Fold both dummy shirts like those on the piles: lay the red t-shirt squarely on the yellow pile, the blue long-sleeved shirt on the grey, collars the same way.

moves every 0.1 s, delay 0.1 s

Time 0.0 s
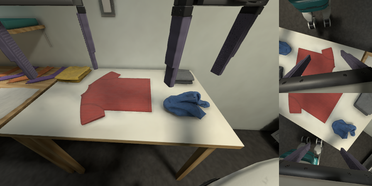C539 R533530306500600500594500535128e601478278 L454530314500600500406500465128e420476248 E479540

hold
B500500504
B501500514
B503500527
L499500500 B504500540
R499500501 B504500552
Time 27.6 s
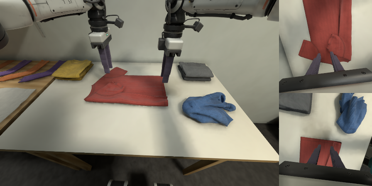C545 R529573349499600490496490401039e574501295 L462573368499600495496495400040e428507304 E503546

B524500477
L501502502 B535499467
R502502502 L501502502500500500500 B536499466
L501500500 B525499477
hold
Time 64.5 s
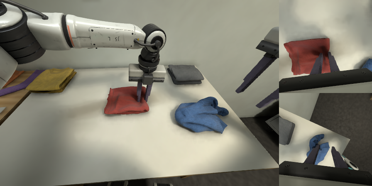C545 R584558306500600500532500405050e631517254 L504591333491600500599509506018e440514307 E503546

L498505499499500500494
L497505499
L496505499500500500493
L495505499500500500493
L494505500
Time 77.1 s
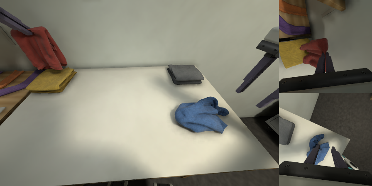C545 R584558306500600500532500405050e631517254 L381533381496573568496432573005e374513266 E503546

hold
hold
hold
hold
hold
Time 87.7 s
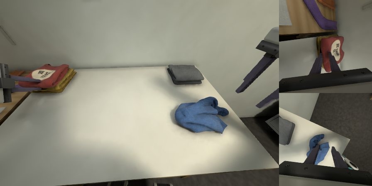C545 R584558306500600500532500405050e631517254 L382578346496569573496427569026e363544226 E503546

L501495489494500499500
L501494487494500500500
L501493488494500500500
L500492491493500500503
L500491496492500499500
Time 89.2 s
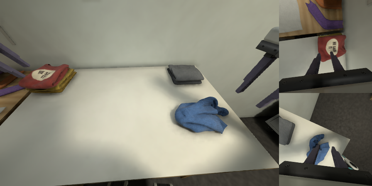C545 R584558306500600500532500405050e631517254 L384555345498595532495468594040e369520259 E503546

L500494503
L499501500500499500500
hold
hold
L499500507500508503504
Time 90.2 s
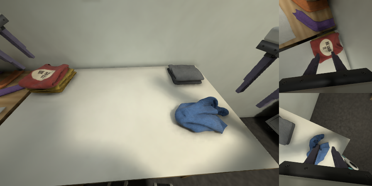C545 R584558306500600500532500405050e631517254 L383553354498595530525471592050e372516266 E503546

L498505515500518506500
L498505515500518506503
L498506514501518506500
L498506514501518506504
L499506514501519506500
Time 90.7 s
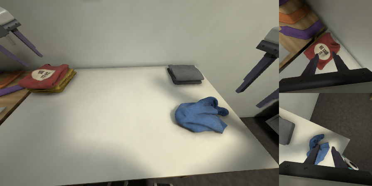C545 R584558306500600500532500405050e631517254 L382556362498595531558476578061e375516271 E503546

L499507513500519507503
L499507512500518507500
L499507512501518506500
L499508512501517506500e504500506
L499510513500517506500e506499507
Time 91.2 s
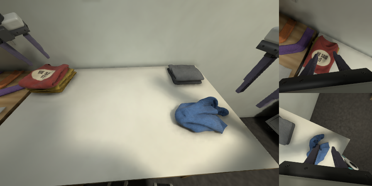C545 R584558306500600500532500405050e631517254 L382560370498595532584484552064e378517276 E503546

L499511513500517506500
L499513513501516506500
L499514512501516506500
L499514510500516506500
L500514507500516506500
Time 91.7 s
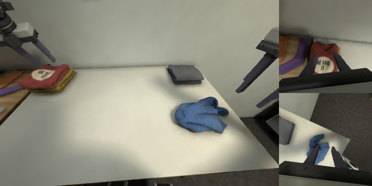C545 R584558306500600500532500405050e631517254 L381567376498594533597494524064e381518281 E503546

L500513505501515505500
L499512502501509503500
L500511500500503501500
L500511500
L500511500
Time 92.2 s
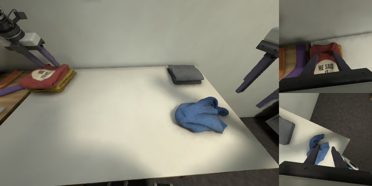C545 R584558306500600500532500405050e631517254 L381574378498594534600500506064e381521281 E503546

L500511500
L500510500
L500510500
L500510500
hold
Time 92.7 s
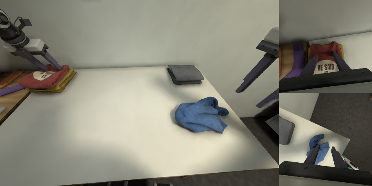C545 R584558306500600500532500405050e631517254 L381579378498594534600500506064e380523280 E503546

L499505499
hold
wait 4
L500503500
L500502500499500500504
hold
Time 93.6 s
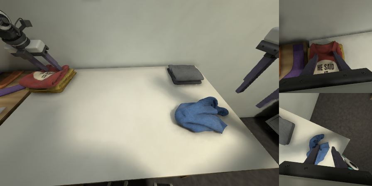C545 R584558306500600500532500405050e631517254 L381579378498594534600500506064e380523280 E503546

hold
hold
L499502500500500500505
hold
L500502500500500499505
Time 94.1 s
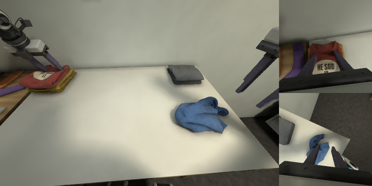C545 R584558306500600500532500405050e631517254 L381579378497594535600501506072e380523280 E503546

L500503500
L500503500499500500505
hold
L500502500500500500505
hold
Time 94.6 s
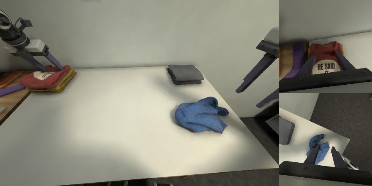C545 R584558306500600500532500405050e631517254 L381579378498594535600500506085e380523280 E503546

L500502500500500500505
hold
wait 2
L501502499
L501500498
L501496497
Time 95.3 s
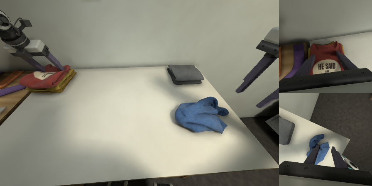C545 R584558306500600500532500405050e631517254 L381579378497594535600501506090e379523280 E503546

L501489494
L501482490
L501476488
L501475487
L501484491
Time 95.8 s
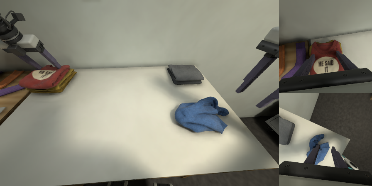C545 R585558306500600500532500405050e631517254 L382570373498594535600500506090e377520276 E503546

L500495497
hold
hold
hold
L500500500
R500503499500496500497 L502496497499500500493
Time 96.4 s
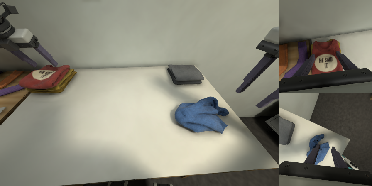C545 R584558306500600500532500405050e631517254 L382568372498594535600500506090e377520275 E503546

R501508496500489500500 L507488492497500499500
R501511494500484500500 L512482488496500499486e503489500
R500513494500482500500 L514482486495500500500
R500513495500482500494 L515485485495500500494
R499513496500483501500 L516488485496500500500
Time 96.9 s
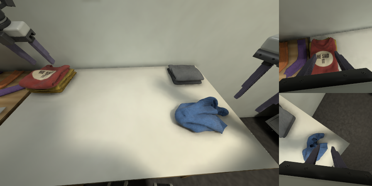C545 R585563304501600500555500416041e632521252 L387561366498596529600500506070e378516275 E503546

R499513496500483501500 L517490485496500499500
R499513496500483500500 L519492484496500497500
R499513497500483500495 L521494484496501495496
R499513497500483500500 L521495483497501495500
R499514497500483500500 L523495483497501495500
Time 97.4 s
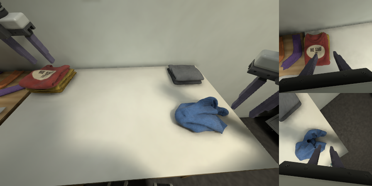C545 R584570302500600500579500438036e634524249 L397556358503598522600496505066e377514273 E503546

R499514499500483500500 L525495483497500495500
R498514500500486500500 L526496484496500495496
R498514499500491500500 L527496483496501495500
R498515500500495500497e501499497 L529496483497501494500
R497515500500496500500e500500499 L531496482497501494500e499496496
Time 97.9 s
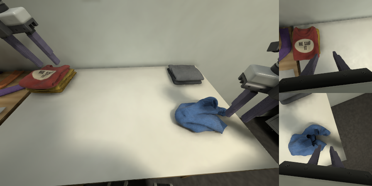C545 R583578301500600500592500460036e634526248 L411553348512598516599487505062e377514272 E503546

R497515500501496500500 L532496482497501495496
R497516500500496500500 L534496482497501495500
R497512500 L535497481497500495500
R498505500500499500500 L536498481496500495500
L538498481496501495496
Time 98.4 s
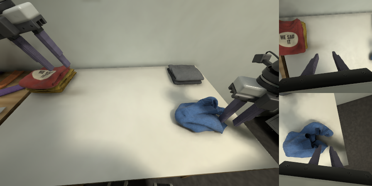C545 R582585301500600500594500465033e634527249 L430551338521597511597478505058e377512272 E503546

L540497481497501495500
L541498480497501495500
L542499480497501495500e506494505
L543499480497501494496e507493506
L545499479497501494500e509494509
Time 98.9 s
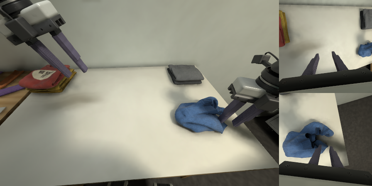C545 R582585301500600500594500465033e634527249 L452550327529595505595470505050e380510275 E503546

L535499483497500496500e508495508
L516500492
L503500499
hold
hold
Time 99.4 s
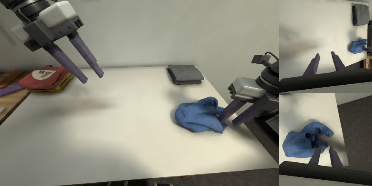C545 R582585301500600500594500465033e634527249 L464550322534594502594466506050e383508278 E503546

R499507500
R499512501
R499513501
R499511500
R499509499
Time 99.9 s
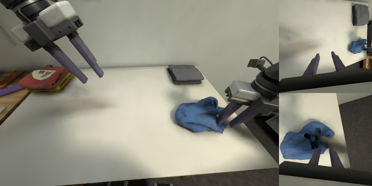C545 R581590301500600500594500465033e634529249 L464550322534594502594466506050e383508278 E503546

R500507500
R501505500
R501505500
hold
hold
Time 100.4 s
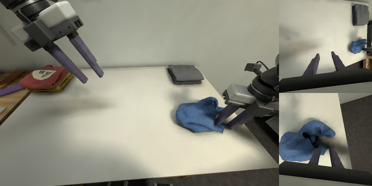C545 R581592302499600500594501465033e635529248 L464550322534594502594466506050e383508278 E503546

R501505500
R501505500500500499496
R500505500
R500505500500500499492
R499505501
R499504500499500498494
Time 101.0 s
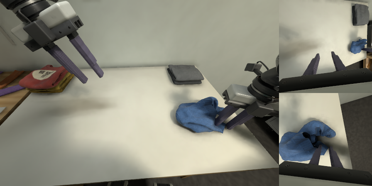C545 R581592302498600501594502466026e635530248 L464550322534594502594466506050e383508278 E503546

hold
R500504500499500499497
R499505501
R499505500500500499495
R499504500
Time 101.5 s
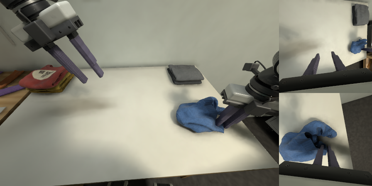C545 R580592302499600500594501466012e634529250 L464550322534594502594466506050e383508278 E503546

R499504500500500499494
R497505501499500499494
R497505501
hold
hold
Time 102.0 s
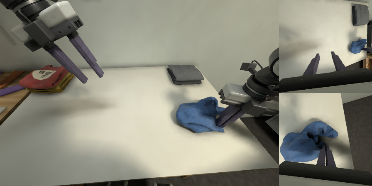C545 R578592303500600500594500466004e634529252 L464550322534594502594466506050e383508278 E503546

hold
R500500499
R500489497
R500479496
R500474496
R501474495
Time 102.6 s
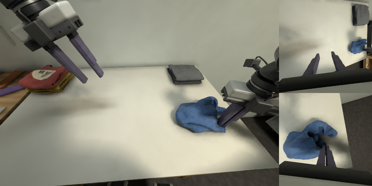C545 R578585301500600500594500466004e634527251 L464550322534594502594466506050e383508278 E503546

R501474495
R501475496e499490499
R500475496
R500479496
hold
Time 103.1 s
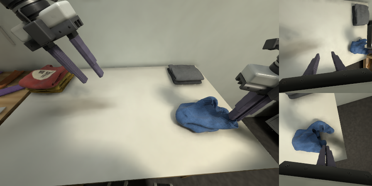C545 R579571299500600500594500466004e633523250 L464550322534594502594466506050e383508278 E503546

hold
R500500500
R500500500
hold
R496494500502501500500
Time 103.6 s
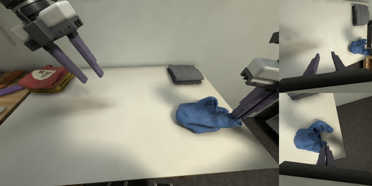C545 R579570298500600500594500466004e633523251 L464550322534594502594466506050e383508278 E503546

R490482500504502500500
R485474500506502501500
R483473500507502501500
R482474500507502501500
R481475501506502501500
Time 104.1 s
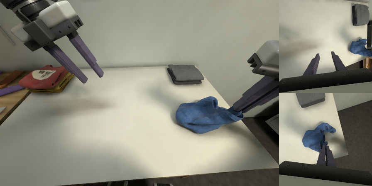C545 R571558298499599511593505462004e631517254 L463550322534594502594466506050e383508278 E503546

R480475501506502501500e490481509
R479476502506503501500e490480508
R478477502506503501500
R478478502506502501500
R477479503507502501500
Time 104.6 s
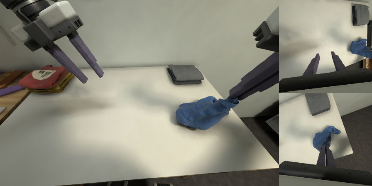C545 R559544299499597522591510459004e625507259 L464550322534594502594466506050e383508278 E503546

R476480504507503502500
R476480504506504503500
R475481505506504503500
R473482507507504502500e482479508
R472482509507504502500e480478508
